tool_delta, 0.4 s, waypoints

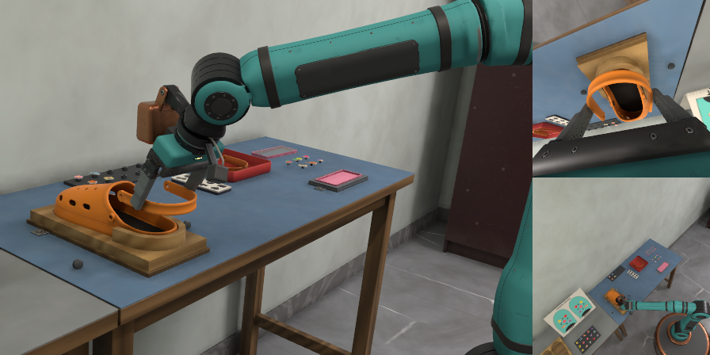R -138 330 970, -37 86 34, -66 1 -75, 100. Base. Camera 442, 3 28 96, 100 -9 0

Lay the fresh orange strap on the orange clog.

R509506528498500499494 B500500500
